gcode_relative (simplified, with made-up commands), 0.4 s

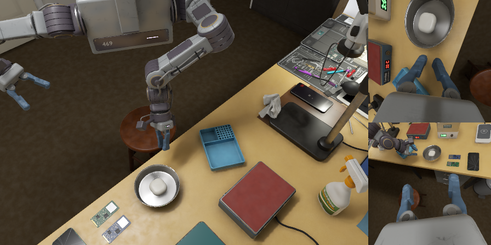R 326 -291 1071, 47 67 -58, 82 -57 1, 72. L 434 39 860, 55 -5 -83, -77 -42 -48, 11. Base. Camera 940 -4 1662, -58 13 -80, 22 98 0

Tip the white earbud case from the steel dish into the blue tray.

T2 G91 G1 X8.4 Y-30.7 Z-32.5 A1.2 B-3.0 C-13.8 S30.0
